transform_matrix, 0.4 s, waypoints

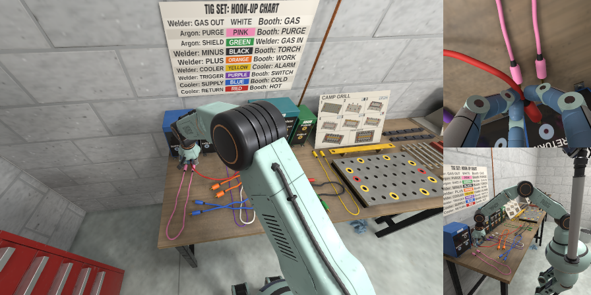R 562 274 71, 19 1 -98, 80 58 16, 3, tips 0 -4 147, 12 11 146, -8 3 143. Base. Head -8 46. Camera 52 199 685, 69 -10 -72, -14 -99 0
matrix: -0.577 0.795 0.186 0.562 0.811 0.585 0.014 0.274 -0.097 0.159 -0.982 0.071; gripper: 0.003; thumb: 0.000 -0.004 0.147; index: 0.012 0.011 0.146; middle: -0.008 0.003 0.143
base: 0.000 0.000 0.000
head: -0.138 0.803

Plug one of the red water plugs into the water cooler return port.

matrix: -0.547 0.824 0.146 0.585 0.834 0.552 0.005 0.278 -0.077 0.124 -0.989 0.071; gripper: 0.000; thumb: 0.000 0.012 0.137; index: -0.004 -0.002 0.135; middle: 0.005 -0.003 0.135
